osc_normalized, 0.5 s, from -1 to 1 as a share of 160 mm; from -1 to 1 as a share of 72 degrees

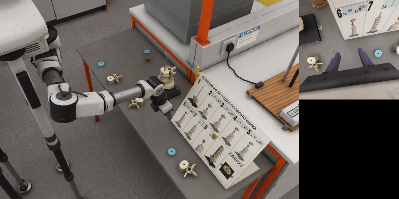R 603 -367 122, 29 0 -96, 0 -100 0, 55. Base. Camera 80 -1032 1171, 36 55 -75, 84 -54 1

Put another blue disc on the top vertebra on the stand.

[-0.225, -0.632, -0.220, 0.000, 0.167, 0.003, 0.00, 0.000, 0.000, 0.000]
